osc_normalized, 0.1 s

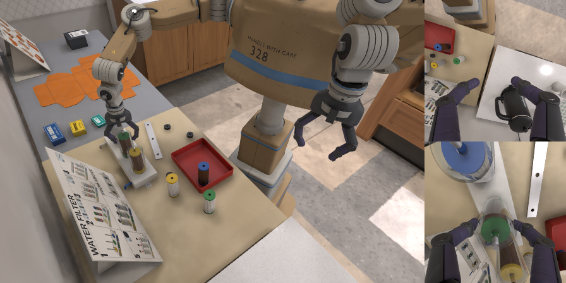R 448 -422 124, 0 0 -100, -78 63 0, 52, tips 0 -35 145, 0 34 146. L 405 237 463, 0 0 -100, -1 100 0, 54, tips 0 35 146, 0 -35 147. Base. Camera 871 255 888, -59 -37 -72, -56 82 4

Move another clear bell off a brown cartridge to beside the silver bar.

[0.000, -0.002, 0.020, 0.000, 0.000, 0.000, 0.41, 0.000, 0.010, 0.000, 0.000, -0.006, -0.001, 0.000, 0.000, 0.000, 0.000, 0.000, 0.000, 0.15, 0.000, 0.000, 0.000, 0.000, 0.000, 0.000, 0.000, 0.000, 0.000]
